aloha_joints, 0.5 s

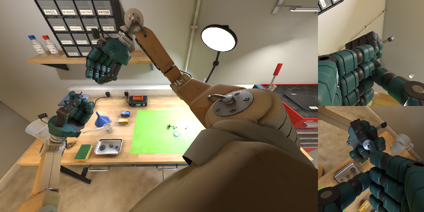R joints 46 44 98 -90 101 -142, 568 -189 484, 21 69 -69, 96 -2 27, 0, tips 0 -14 181, 43 8 184, 14 8 184, -14 8 184, -43 8 184. L joints 39 -2 45 135 -90 40, 575 -64 410, -5 -74 67, -58 57 58, 0, tips 0 15 179, 43 -6 183, 14 -6 183, -14 -6 183, -43 -6 183. Torso joints 690. Camera 79 -62 731, 49 -51 -70, -72 -70 0
[0.685, -0.039, 0.780, 2.348, -1.567, 0.698, 0.00, 0.000, 0.015, 0.179, 0.043, -0.006, 0.183, 0.014, -0.006, 0.183, -0.014, -0.006, 0.183, -0.043, -0.006, 0.183, 0.811, 0.763, 1.714, -1.579, 1.757, -2.473, 0.00, 0.000, -0.014, 0.181, 0.043, 0.008, 0.184, 0.014, 0.008, 0.184, -0.014, 0.008, 0.184, -0.043, 0.008, 0.184, 0.690]

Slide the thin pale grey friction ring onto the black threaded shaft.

[0.685, -0.039, 0.780, 2.347, -1.567, 0.698, 0.00, 0.000, 0.010, 0.178, 0.043, -0.004, 0.182, 0.014, -0.003, 0.182, -0.014, -0.004, 0.182, -0.043, -0.004, 0.182, 0.872, 0.695, 1.682, -1.566, 1.794, -2.719, 0.00, 0.000, -0.011, 0.180, 0.043, 0.007, 0.183, 0.014, 0.007, 0.183, -0.014, 0.007, 0.183, -0.043, 0.007, 0.183, 0.690]
